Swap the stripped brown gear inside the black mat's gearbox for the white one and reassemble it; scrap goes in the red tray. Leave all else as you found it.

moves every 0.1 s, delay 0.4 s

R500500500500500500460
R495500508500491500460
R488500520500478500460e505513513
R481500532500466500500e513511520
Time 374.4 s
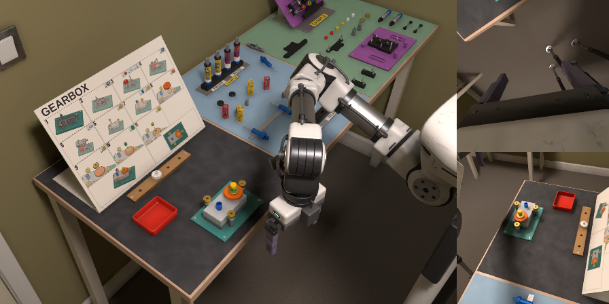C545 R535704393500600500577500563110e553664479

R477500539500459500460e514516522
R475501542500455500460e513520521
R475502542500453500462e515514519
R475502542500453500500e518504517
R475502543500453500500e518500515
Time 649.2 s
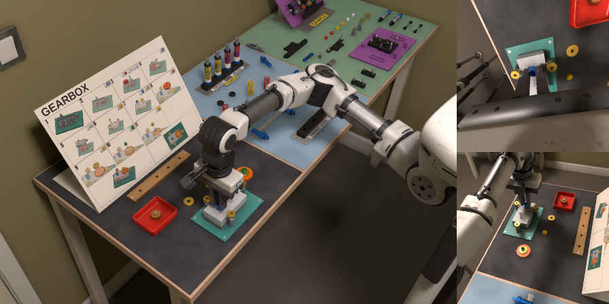C545 R496725429500600500421500562013e559680492

hold
hold
R500509501
R500503501
R500500501
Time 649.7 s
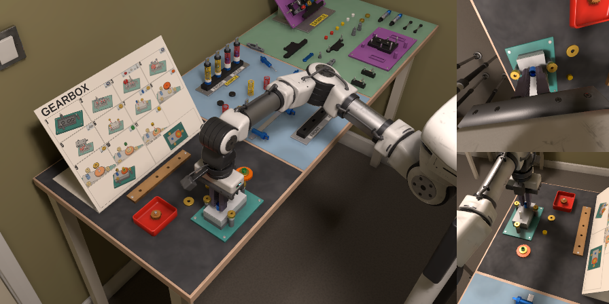C545 R496725429499600500421499562013e559680493

R500497500
hold
hold
R500498500500500500511
hold
hold
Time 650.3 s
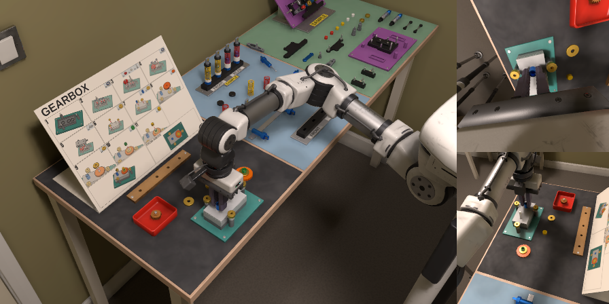C545 R496725430500600500421500562013e559680492

hold
hold
hold
hold
hold
R496492503500500500513
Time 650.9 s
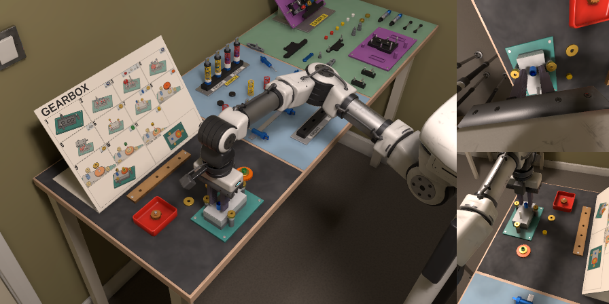C545 R496724430500600500421500562024e559680492

R490483507
R479480515e496491494
R469485523e493491491
R466498526e491499491
R469513523e491508493
R477530517e494516498
R484541511e495520500
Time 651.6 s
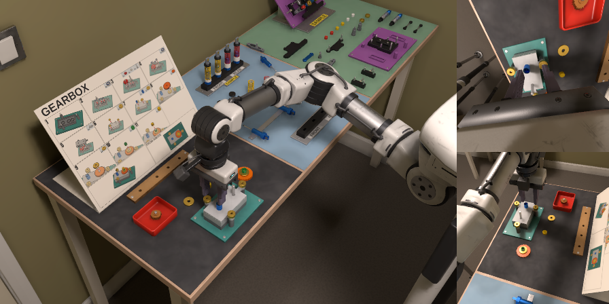C545 R491719433500600500421500562037e558677491

R491539506e498519502
R497530502e499515502
R500516501
R500506500
hold
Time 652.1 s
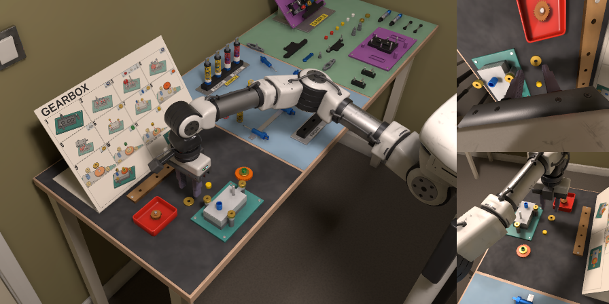C545 R477728443501600500421501562037e554682488

hold
hold
hold
hold
R500502500
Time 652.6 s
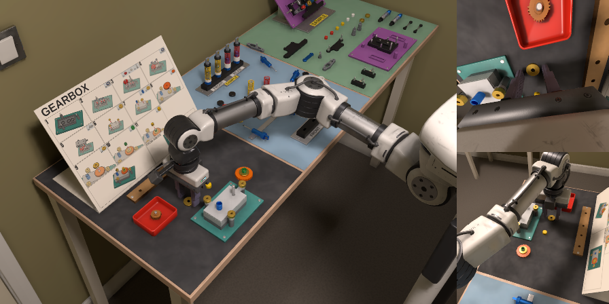C545 R476736444500600500421500562037e553686488

R500505500
R500506500
R500504500
R500502500
hold
R500500500500500500477
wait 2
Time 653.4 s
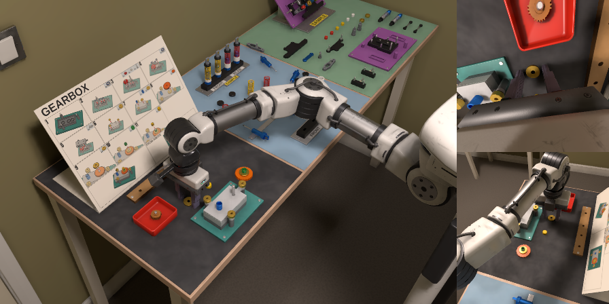C545 R476738443500600500421500562037e553687488

hold
hold
hold
hold
hold
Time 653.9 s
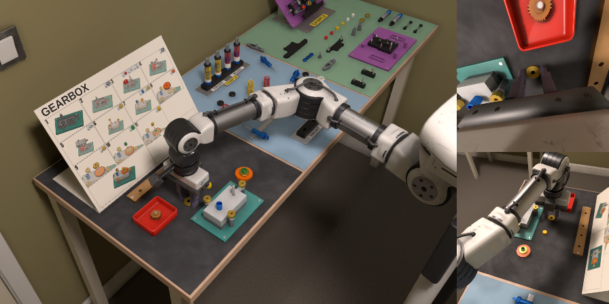C545 R476738443500600500421500562025e553688488

R502486500
R505472500
R513463499e508480504
R522461497e513479508
R531464496e518481512
R538471495e522485515
R543480495e525488517
